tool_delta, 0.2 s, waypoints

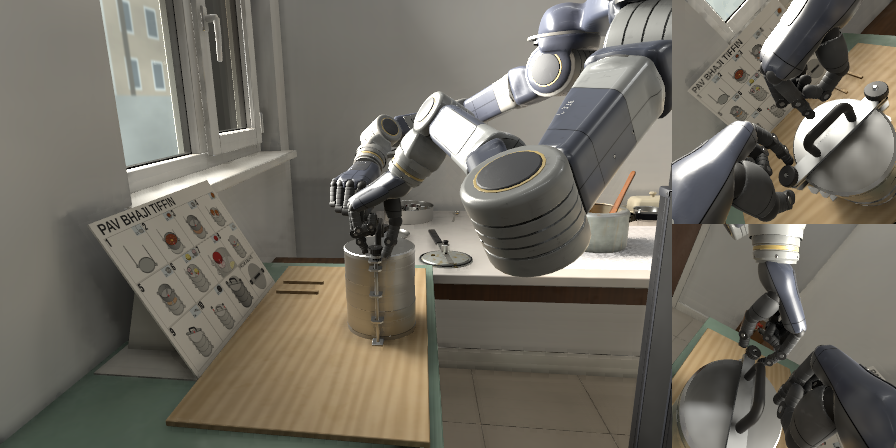R 31 228 841, -14 94 -30, -40 -33 -86, 0, tips 21 44 81, 17 48 124, 6 43 74, -10 40 66, -22 39 60. L 55 239 754, -1 100 0, 93 1 -37, 15, tips 7 -26 124, 22 -67 126, 7 -45 70, -10 -42 61, -22 -40 55. Base. Camera 429, -1 25 97, 100 5 0

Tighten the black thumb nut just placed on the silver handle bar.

Ri500500500m500500500r500500500l500500500 L500500500500500500502t508501500i493498500m500500500r500500500l500500500 B500500500
